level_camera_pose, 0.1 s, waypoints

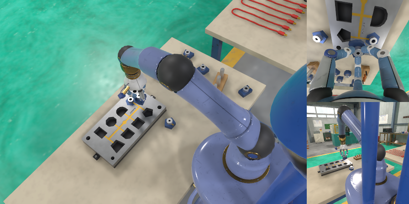R -164 1006 685, 1 100 0, -46 1 89, 18, tips 0 -16 145, 15 9 146, -15 9 145. Base. Camera 1965, -9 84 54, 99 10 0
R459751421501600500454501589018t500500500i500500500m500500500 B500500500

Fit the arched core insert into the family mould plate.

R438756414500600500482500598025t500529480i463479468m536479468
